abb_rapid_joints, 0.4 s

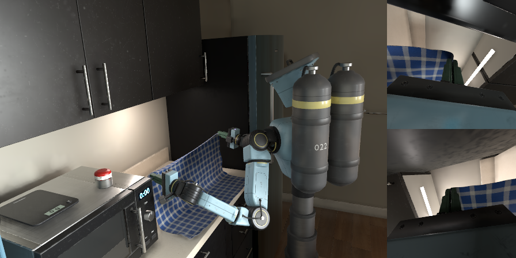R joints 55 -8 -77 93 -34 -61 -14, 477 228 1175, 86 49 13, 11 8 -99, 2. L joints -29 11 100 114 -80 51 42, 66 702 1157, 82 55 12, -11 -5 99, 2. Torso joints 353. Camera -1141 861 1678, 93 -27 -26, -30 -95 -7
T_ROB_R: MoveAbsJ [55.5,-8.1,-77.1,93.0,-34.1,-61.0,-14.5], vmax, fine, tool0;
T_ROB_R: g_MoveTo 1.8;
T_ROB_L: MoveAbsJ [-28.6,11.4,100.0,113.9,-80.0,51.4,42.0], vmax, fine, tool0;
T_ROB_L: g_MoveTo 1.9;
Set_torso [352.6];

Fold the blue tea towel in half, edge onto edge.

T_ROB_R: MoveAbsJ [54.7,-9.6,-77.4,88.2,-31.3,-59.4,-14.7], vmax, fine, tool0;
T_ROB_R: g_MoveTo 0.0;
T_ROB_L: MoveAbsJ [-28.8,10.7,98.7,112.9,-82.5,52.9,41.8], vmax, fine, tool0;
T_ROB_L: g_MoveTo 0.0;
